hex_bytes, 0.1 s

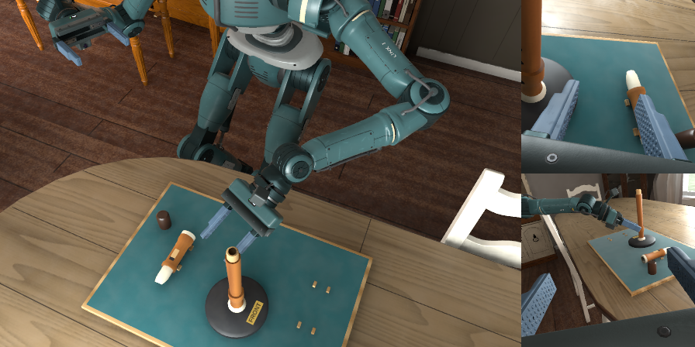R -350 596 815, 70 7 -71, -71 -7 -70, 110. L -71 728 396, -65 54 -53, -70 -16 70, 56. Base. Camera 846, 1 79 62, 100 -1 0

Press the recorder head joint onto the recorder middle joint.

8008008008008008000007DB89184B8617347C57DD800800800
